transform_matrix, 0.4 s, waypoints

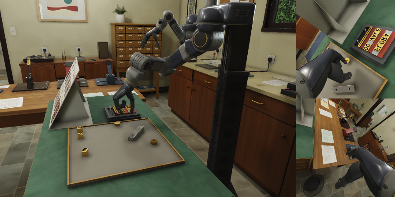R 340 -401 312, 0 0 -100, 97 -26 0, 96, tips 15 -12 123, 21 106 124, 4 106 125, -13 107 122, -28 104 102. L 425 263 81, -23 0 -97, -97 5 23, 19, tips 15 -23 124, 15 -70 126, 7 -43 74, -10 -40 66, -21 -39 60. Base. Camera 297 1156 446, 3 -95 -32, -100 -4 2
right matrix: 0.255 0.967 -0.003 0.340 0.967 -0.255 -0.004 -0.401 -0.004 -0.002 -1.000 0.312; gripper: 0.096; thumb: 0.015 -0.012 0.123; index: 0.021 0.106 0.124; middle: 0.004 0.106 0.125; ring: -0.013 0.107 0.122; little: -0.028 0.104 0.102
left matrix: -0.047 -0.973 -0.225 0.425 -0.999 0.047 0.004 0.263 0.007 0.225 -0.974 0.081; gripper: 0.019; thumb: 0.015 -0.023 0.124; index: 0.015 -0.070 0.126; middle: 0.007 -0.043 0.074; ring: -0.010 -0.040 0.066; little: -0.021 -0.039 0.060
base: 0.000 0.000 0.000

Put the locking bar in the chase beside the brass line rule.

right matrix: 0.248 0.969 -0.001 0.340 0.969 -0.248 -0.006 -0.401 -0.006 0.000 -1.000 0.312
left matrix: -0.298 -0.954 -0.016 0.375 -0.954 0.298 0.000 0.345 0.005 0.016 -1.000 0.061; thumb: 0.015 -0.024 0.124; index: 0.016 -0.070 0.125; middle: 0.007 -0.043 0.073; little: -0.021 -0.039 0.058
base: 0.000 -0.001 -0.001
